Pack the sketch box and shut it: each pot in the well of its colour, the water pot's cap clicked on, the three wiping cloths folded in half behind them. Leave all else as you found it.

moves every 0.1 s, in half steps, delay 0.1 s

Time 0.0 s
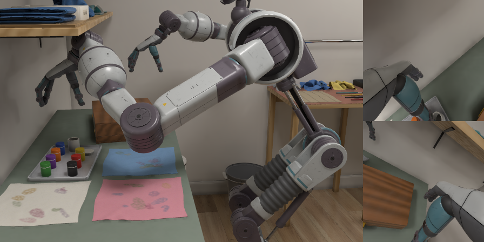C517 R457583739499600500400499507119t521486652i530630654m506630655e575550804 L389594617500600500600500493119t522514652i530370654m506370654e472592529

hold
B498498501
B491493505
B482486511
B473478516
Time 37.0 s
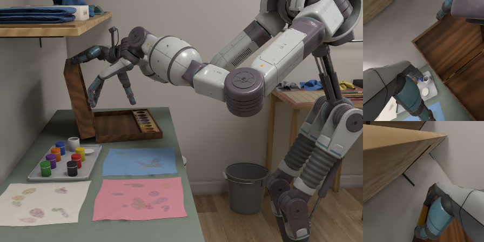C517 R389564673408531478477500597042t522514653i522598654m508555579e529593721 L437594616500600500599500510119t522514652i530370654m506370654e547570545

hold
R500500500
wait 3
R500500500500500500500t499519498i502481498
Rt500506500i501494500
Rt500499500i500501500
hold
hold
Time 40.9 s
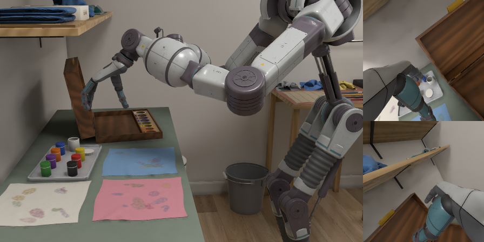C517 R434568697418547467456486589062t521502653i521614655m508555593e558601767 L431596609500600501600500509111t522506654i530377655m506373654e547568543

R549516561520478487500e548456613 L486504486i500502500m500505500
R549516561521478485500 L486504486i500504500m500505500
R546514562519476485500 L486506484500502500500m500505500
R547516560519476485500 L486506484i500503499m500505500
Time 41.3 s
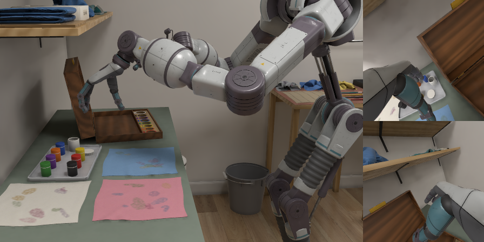C517 R444572709429559462441479578062t521502653i521614655m508555593e568591790 L429597606500600501600499508105t522505654i530380655m506379654e547568543

R547514560520476487500e553418608 L486508484t499503500i500499500m500501500
R545514560520476487500e553406606 L486508484t500496500i500504500m500503500
R542514564521478485500e552396600 L486508484500502502500t500500499i500502500m500502500
R543514562519478485500 L485506483t500496499i500504500m500505500
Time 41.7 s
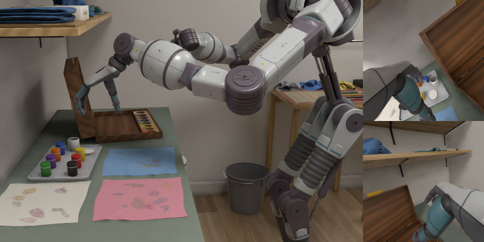C517 R454575721441571461427474564062t521502653i521614655m508555593e579573810 L426598603500600501600500507099t522502654i530384655m506383654e547568543

R543514562519476485500 L485510481t500496499i500503500m500505500
R541514561519476485500 L487512482500502500500t500496500i500504500m500505500
R538512563520476487500 L486510484t500495500i500504500
R539512561520478487500 L485510483t500496500i500504500m500504500
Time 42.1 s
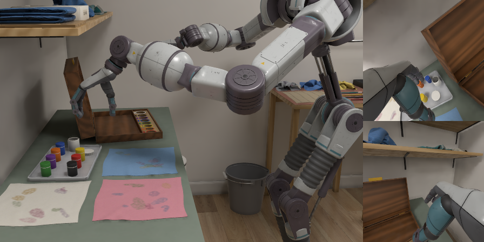C517 R463579734454581463416474547062t521502653i521614655m508555593e589548826 L423600599500600501600500506091t522499653i530388655m506388654e547567543

R539512561521478485500 L485510483t500496500
R536510563519478485500 L485510483500502500500t500496500i500504500m500504500
R534512564519476485500 L485514483t500496500
R534512562521476485500 L485514483t500496500i500504500m500503500
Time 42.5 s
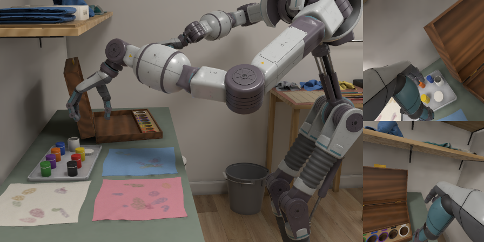C517 R471581746468590469407477529062t521502653i521614655m508555593e595514834 L420602596500600501600500505081t522494653i529392655m506392654e546567543

R534512564520478487500 L485514481t500496500
R532510564518478487500 L485512481500502500500t500495500i500503500m500502500
R532510564519478485500 L485514483t499500500i500501500
R532510562521476485500 L484514485t500498500i500503500m500504500
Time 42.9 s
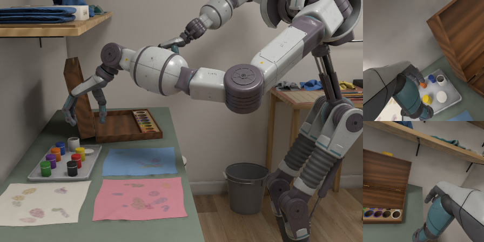C517 R478584759480596478402482511062t521502653i521614655m508555593e595483831 L417605592500600501600500504074t522489653i529395655m506394654e546567544

R532510562521476485500 L485514483498502502500i500501500m500501500
R532510562518478487500 L485512481t500491500i500505500m500502500
R531510560518478487500 L485512481t500499500i500502500m500502500
R531510556518480487500 L486514484t500497500i500503500m500504500
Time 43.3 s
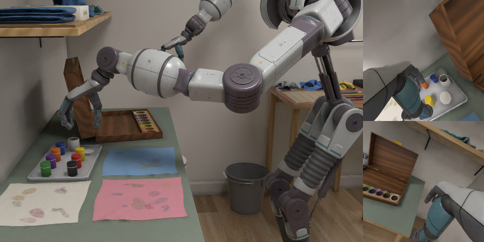C517 R485586772492599490401491493062t521502653i521614655m508555593e593462824 L413608589500600500600500503066t522485653i529399655m506397654e545567545

R526510551518482489500 L486512488500502500500t500497500i500503500m500502500
R522508540514486490500 L489510490t501489499i500507499m500503499
R514506529509490493500 L493506493t500499500i500501500m500501500
R509502518505494495500 L497502495
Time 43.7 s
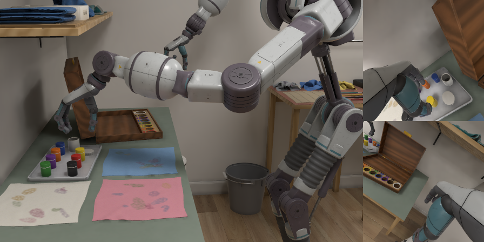C517 R490588781498600499402498482062t521502653i521614655m508555593e588450816 L411610586500600500600500502056t522479653i529404654m506400654e544566545

R505502509
hold
hold
hold
L500502500
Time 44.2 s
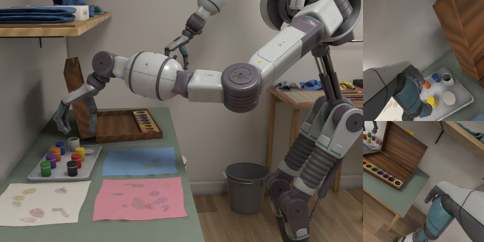C517 R490588782500600500402500480062t521502653i521614655m508555593e587449815 L411610586500600500600500502062t521483653i529401655m506400654e544566545

L500508500t500499500i500501500m500502500
L500514500t500498500i500502500m500501500
L500522500t500493499i500505499m500502499
L500530500t500498500i500502500m500502500
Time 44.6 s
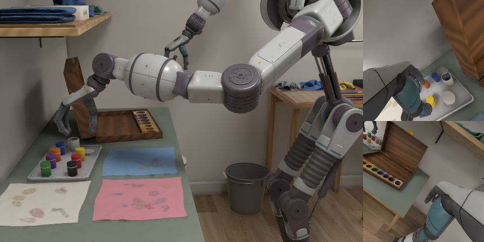C517 R490588782500600500402500480062t521502653i521614655m508555593e587449815 L411612586500600500600500502058t521481653i529404655m506402654e545567546

L500536500t500495500i500504500m500503500e504508503
L500538500t500500501i501500500m500500501e504508503
L498536498t500498500i501502500m500503500e503510505
L500540500t500497500i500503500m500502500e503512507
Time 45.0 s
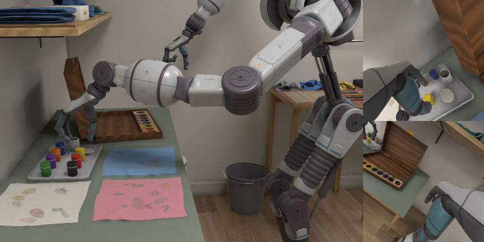C517 R490588782500600500402500480062t521502653i521614655m508555593e587449815 L411620586500600500600500502053t522478654i530406654m506404655e545569547

L500538500t500491498i500506499m500504499
L500532500t500499500i500501500m500502500
L500526498t500498500i500502500
L500518500t500503501i500498501m499502501
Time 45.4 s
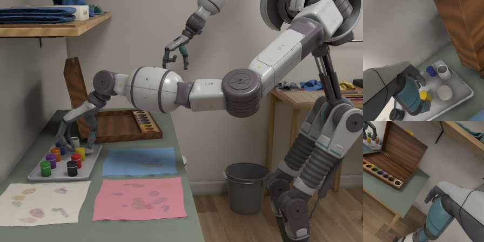C517 R490588782500600500402500480062t521502653i521614655m508555593e587449815 L411627586500600500600500502045t521474653i530409654m506407654e546571548

L500510500
L500504500t500502500m500501500
hold
hold
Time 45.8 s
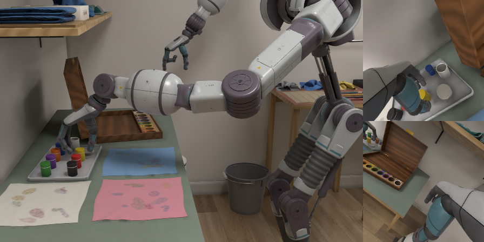C517 R490588782500600500402500480062t521502653i521614655m508555593e587449815 L411628586500600500600500502047t521476653i530409655m506408655e546572548

hold
Lt500498500i500503500m500502500
Lt500495500i500506500m500505500
Lt500495500i500506500m500505500
Lt500495500i500506500m500505500
Lt500496500i500506500m500505500
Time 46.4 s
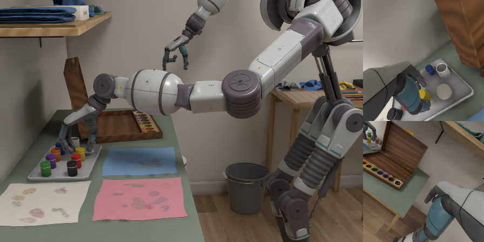C517 R490588782500600500402500480062t521502653i521614655m508555593e587449815 L411628586500600500600500502036t522471653i530415655m506414655e546572548

Lt500496500i500506500m500505500
Lt500496500i500506500m500505500
Lt500496500i500506500m500505500
Lt500496500i500506500m500505500
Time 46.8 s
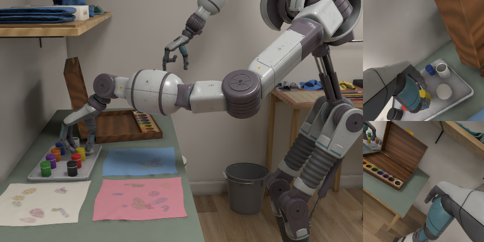C517 R490588782500600500402500480062t521502653i521614655m508555593e587449815 L411628586500600500600500502025t522467653i530423655m506419655e546572548

Lt500501500i500507500m500500499
Li500507500
Lt500496499i500502499m500502499
Lt500490498i500503498m500504500
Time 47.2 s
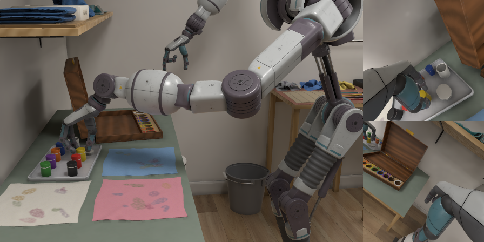C517 R490588782500600500402500480062t521502653i521614655m508555593e587449815 L411628586500600500600500502022t522467653i530429655m506420654e546572548

Li500502498
Lt500492498i500504498m500504499
Lm500505498
Lm500506498
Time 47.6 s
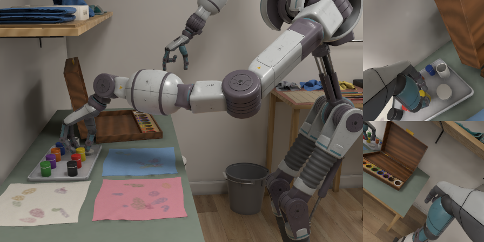C517 R490588782500600500402500480062t521502653i521614655m508555593e587449815 L411628586500600500600500502018t522464653i530431653m506420655e546572548

hold
hold
L500496500
L500488500
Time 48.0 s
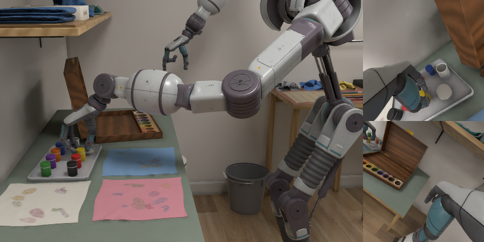C517 R490588782500600500402500480062t521502653i521614655m508555593e587449815 L411628586500600500600500502018t522464653i530431653m505421655e546572548

L500474500
L500460500i500501500
L500446500502500498500
L503438505
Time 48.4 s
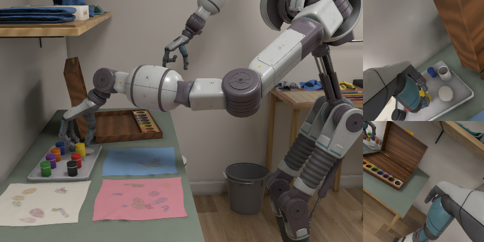C517 R490588782500600500402500480062t521502653i521614655m508555593e587449815 L411621586500600500600500502018t522464653i530431653m505421655e545570547

L519438521
L538450541500498500500
L558470564e519508485
L572484579500496500500t499492498m501507497e522516489
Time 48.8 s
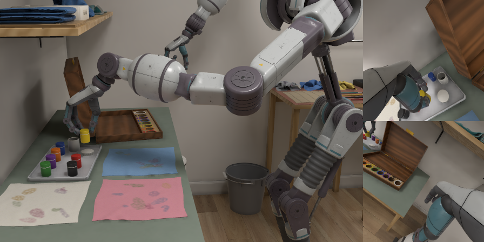C517 R490588782500600500402500480062t521502653i521614655m508555593e587449815 L418611594500600501600500503018t522464653i530431654m505421655e547569544

L579494588500496498500t499491498i499503499e521524495
L578500590500496498500t499489498e517528505
L574500593500496498500e510528512
R500498500 L571498597500496498500m500507497e505526521
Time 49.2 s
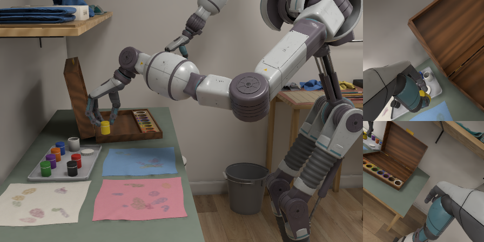C517 R490588782500600500402500480062t521502653i521614655m508555593e587449815 L433609611499600501600501506017t522464653i529431653m506421655e552574544

L567500600500496498500m500508497e497526532
L562500603498496498500e492526539
L555502606e486526548
L551504608500496498500e483528556
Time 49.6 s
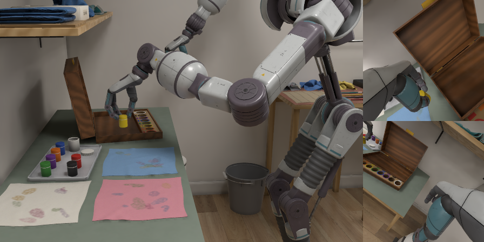C517 R491588782500600500402500481062t521502653i521614655m508555593e587449815 L446609632500600500600500509017t522464653i529431653m505421655e550580551

L545504609500496500500e480526562
L545508611500496500500t499491498i500502500e476524569
L540506612t499490497e475522575
L538506612500496498500e477520579
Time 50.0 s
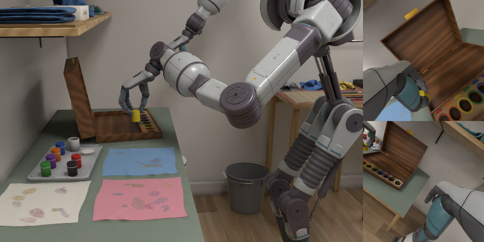C517 R491588782500600500402500481062t521502653i521614655m508555593e587448815 L455610654500600501599500511017t522464653i530431654m505421655e546585565

L539510610e478520582
L534516601500496500500t499491498e485520577
L523528569t499490498e495520552
L511534534t499491498e504516525
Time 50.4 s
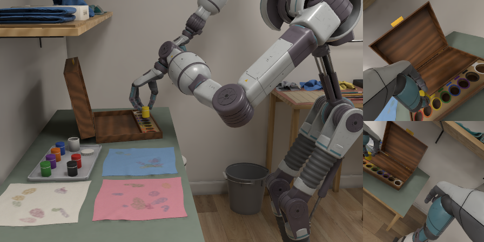C517 R491588783500600500402500481062t521502653i521614655m508555593e587448815 L462614674500600501599500514017t522464653i530431654m505421655e543589579

L505536509t499492498i500501499m501507497
L500528500t498493498
L500522498
L500514500m500506498
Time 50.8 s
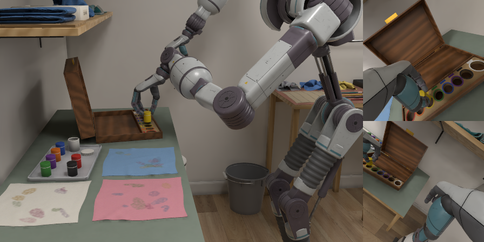C517 R491588782500600500402500480062t521502653i521614655m508555593e587449815 L462620675500600501599500514018t521464653i530431653m506421654e545592580

L500506500
hold
hold
hold
L500500500
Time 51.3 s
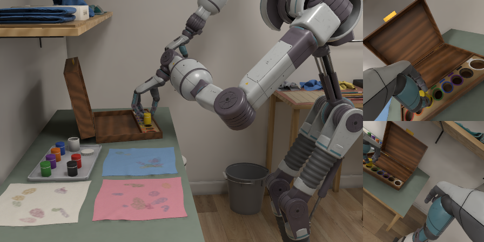C517 R491588782500600500402500480062t521502653i521614655m508555593e587449815 L462621675500600501599500514018t521464653i530431653m505421655e545592580

L502504500
L502506498498500500500
L502510498
L502510498
L502512500
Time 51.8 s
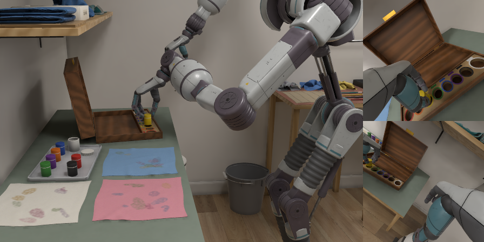C517 R491588782500600500402500480062t521502653i521614655m508555593e587449815 L463622675500600500599500514018t521464653i530431653m505421655e546592580

L500512500
L500512500
L500512500
L500512500
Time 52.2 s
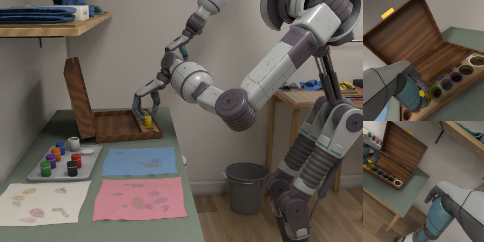C517 R491588782500600500402500480062t521502653i521614655m508555593e587449815 L463625675500600500599500514018t521464653i530431653m505421655e547593580

L500512500
L502512500
L500512500
L500512500
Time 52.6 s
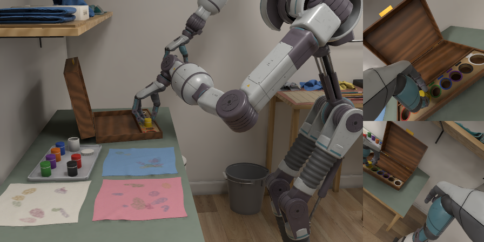C517 R491588782500600500402500480062t521502653i521614655m508555593e587449815 L463627675500600500599500514018t521464653i530431653m505421655e548594580

L500510500
L500500500
Lt500491498m501507498
hold
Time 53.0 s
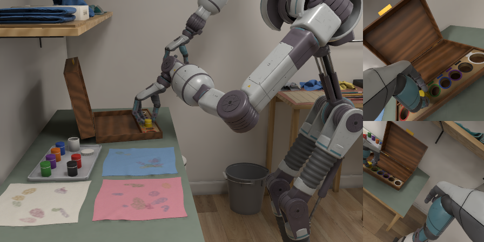C517 R491588782500600500402500480062t521502653i521614655m508555593e587449815 L463628675500600500599500514018t521464653i530431653m505421654e548594580

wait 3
Lt499493498m500505498
Lt500498499m500502499
Lt500501500i500499500m500499500
L500500498
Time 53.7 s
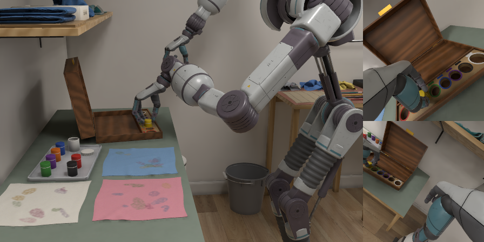C517 R491588782500600500402500480062t521502653i521614655m508555593e587449815 L463628675500600500599500514019t521465653i530431653m505421654e548594580

Lt500501500i500498500m500499500
Lt500501500i500498500m500499500
Lt500503500i500496500m500497500
Lt500507500i500490501m500494500
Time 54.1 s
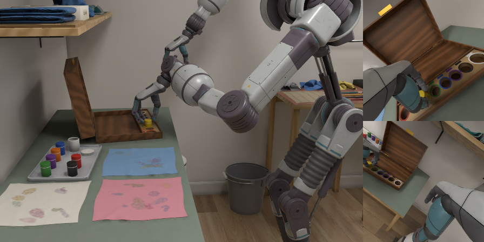C517 R491588782500600500402500480062t521502653i521614655m508555593e587449815 L463628675500600500599500514022t521467653i530429653m505419655e548594580

Lt500509500i500484501m500491500
Lt500508500i500484501m500491500
Lt500504500m500495500
Lt500501500i500495500
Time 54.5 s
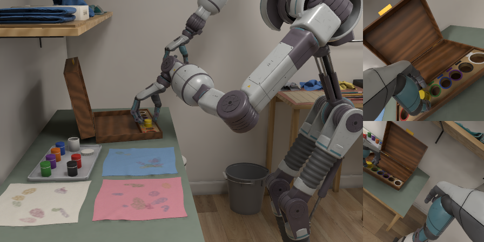C517 R491588782500600500402500480062t521502653i521614655m508555593e587449815 L463628675500600500599500514045t521476653i530412654m505409655e548594580

hold
hold
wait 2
L500494500
L500488500
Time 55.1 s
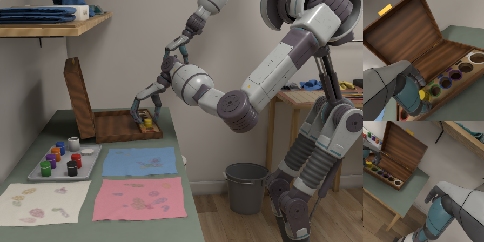C517 R491588782500600500402500480062t521502653i521614655m508555593e587449815 L463627675500600500599500514047t521476653i530409654m505408655e548594580

L500476500
L500464500
L499450496
L494446485i500499500
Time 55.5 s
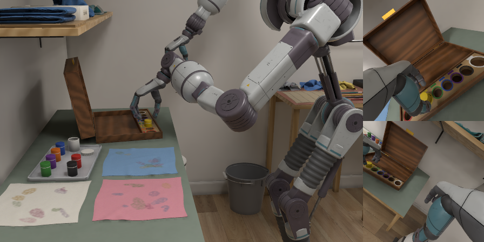C517 R491588782500600500402500480062t521502653i521614655m508555593e587449815 L463620674500600500599500514047t521476653i530409654m505408655e546593580

L480456452e490474464
L467470418500502500500e498472437
L460484396500504500500e511474423
L459494392t500501500m500499500e519480424
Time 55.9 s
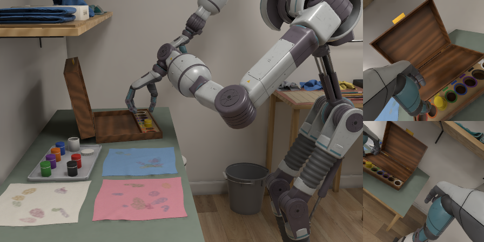C517 R491588782500600500402500480062t521502653i521614655m508555593e587449815 L458614660500600500599500512047t521476653i530408654m505408655e546588570

L457496392500504500500e520478428
L457498392e522478431
L457498394500504500500e521476437
L455496393t500501500i500499500m501499500e518474440
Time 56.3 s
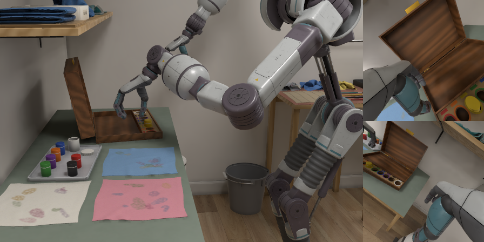C517 R491588782500600500402500480062t521502653i521614655m508555593e587449815 L449613638500600500600500510048t521477653i530408654m505407655e550583556

L454500395500504500500e517474446
L452500395e516474450
L450500397500502500500e513474456
L448500396500502500500
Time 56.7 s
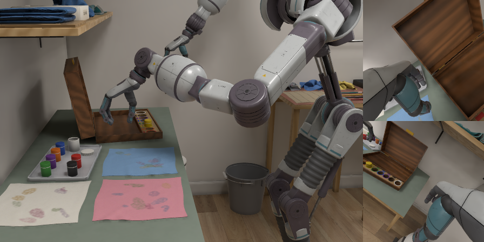C517 R491588782500600500402500480062t521502653i521614655m508555593e587449815 L439613617500600500600500508050t521477653i530407654m506407655e553578546

L448500400500504502500
L446500400500504502500
L444502399
L444502399500502500500
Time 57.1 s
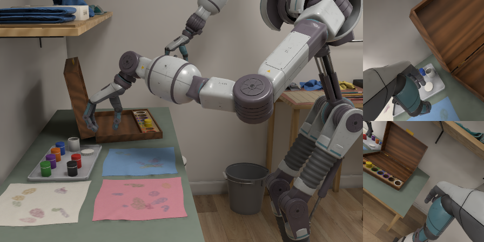C517 R491588782500600500402500480062t521502653i521614655m508555593e587449815 L428613596500600500600500505050t521477653i530407654m506407655e553573540

L441502401500504500500e490470486
L441502403500504502500e486470490
L446510408e487476496
L453520419500502502500
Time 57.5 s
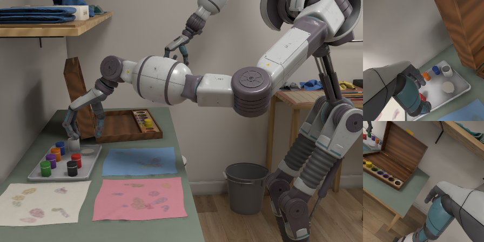C517 R491588782500600500402500481062t521502653i521614655m508555593e587449815 L416614577501600500600499503050t521477653i530407654m506407655e550567539

L468532446
L486540475
L499546496
L500542502
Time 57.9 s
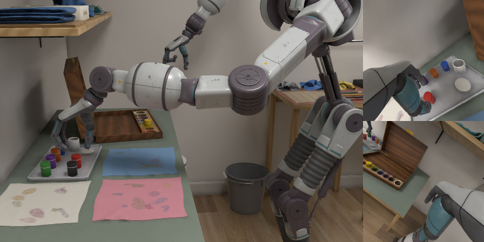C517 R490588782500600500402500480062t521502653i521614655m508555593e587449815 L412622569500600500600500502050t521477653i530407654m506407655e549568541

L500538502
L500532500
L500522500
L502512502
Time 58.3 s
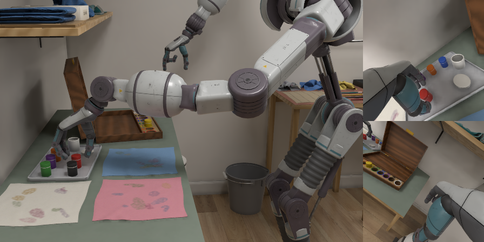C517 R491588782500600500402500480062t521502653i521614655m508555593e587449815 L412628569500600500600500502050t521477653i530407654m506407655e549570542

L502506500
L500502500
hold
hold
hold
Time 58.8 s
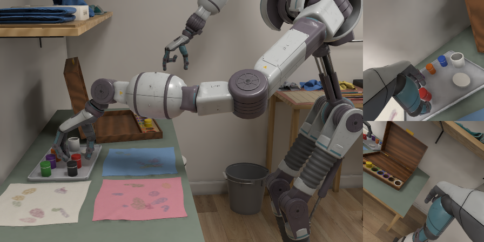C517 R491588782500600500402500480062t521502653i521614655m508555593e587449815 L412629569500600500600500502050t521477653i530407654m506407655e549571542

Lt500498500i500501500m500502500
Lt500495500i500504500m500505500
Lm500505500
Lt500496500i500504500m500505500
Lt500496500i500504500m500505500
